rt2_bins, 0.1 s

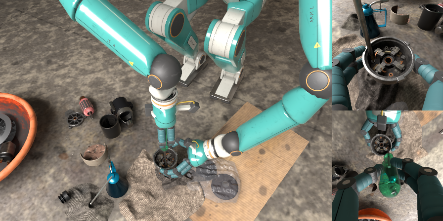R 519 98 262, 2 -3 -100, 77 64 0, 13, tips 0 -15 145, 12 12 145, -12 18 146. L 501 84 80, 44 -76 -47, -87 -50 -1, 72, tips 0 46 145, 12 -43 146, -12 -43 146. Camera 828 325 846, -51 -36 -78, -54 84 -4

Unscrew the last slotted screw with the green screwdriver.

0 128 128 128 127 127 167 255 128 128 128 128 128 128 128 128 128 128 128 128 128 128 125 139 128 128 128 128 128 128 128 128 128
